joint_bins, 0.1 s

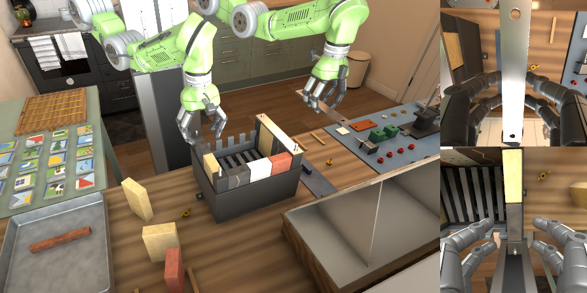R joints -26 -13 61 67 117 151 -126, 443 -20 212, -1 0 -100, -1 -100 0, 51, tips 18 -34 146, 18 33 146, -18 34 147, -18 -33 146. L joints 19 -14 78 46 125 142 15, 483 338 237, 0 -1 -100, 1 100 -1, 26, tips 18 21 145, 18 -21 145, -18 -21 146, -18 21 146. Torso joints 840. Base. Camera 979 -189 631, -71 29 -64, 39 92 -1

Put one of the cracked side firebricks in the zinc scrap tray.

128 129 125 129 130 126 129 104 128 128 128 128 128 128 128 128 128 128 128 128 128 128 128 128 128 128 128 21 128 128 128 128 128 128 128 128 128 128 128 128 128 128 128 128
